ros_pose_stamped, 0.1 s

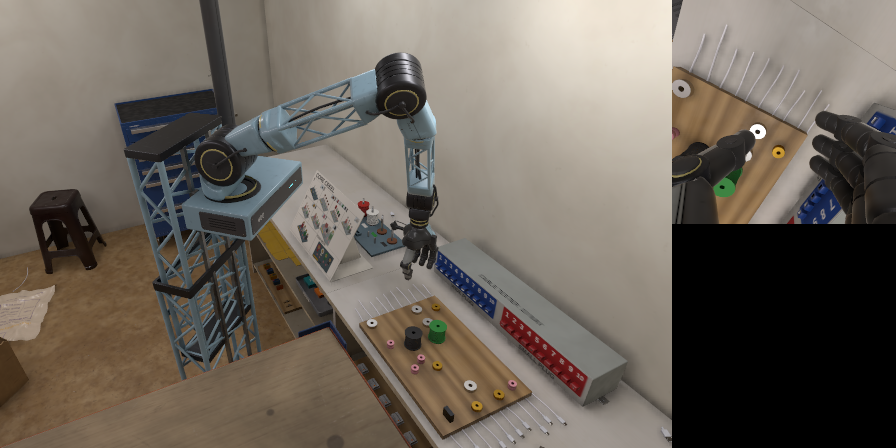R 549 292 157, 0 0 -100, 31 95 0, 68, tips 0 -46 176, 30 45 178, 0 45 178, -30 45 178. Base. Camera 758 -1016 1156, -30 79 -53, 94 34 -2
pose: {position: {x: 0.5487, y: 0.2924, z: 0.1567}, orientation: {x: -0.159, y: -0.987, z: -0.001, w: 0.002}}
gripper: {position: 0.0677}
thumb: {thumb_x: 0.0000, thumb_y: -0.0464, thumb_z: 0.1762}
index: {index_x: 0.0303, index_y: 0.0446, index_z: 0.1778}
middle: {middle_x: 0.0000, middle_y: 0.0446, middle_z: 0.1778}
ring: {ring_x: -0.0303, ring_y: 0.0447, ring_z: 0.1782}
base: {forward: 0.0000, left: 0.0000, turn_left: 0.000}

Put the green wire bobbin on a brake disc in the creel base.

pose: {position: {x: 0.5866, y: 0.2361, z: 0.1561}, orientation: {x: -0.154, y: -0.988, z: -0.001, w: 0.002}}
gripper: {position: 0.0681}
thumb: {thumb_x: 0.0000, thumb_y: -0.0463, thumb_z: 0.1763}
index: {index_x: 0.0303, index_y: 0.0445, index_z: 0.1778}
middle: {middle_x: 0.0000, middle_y: 0.0447, middle_z: 0.1779}
ring: {ring_x: -0.0303, ring_y: 0.0450, ring_z: 0.1782}
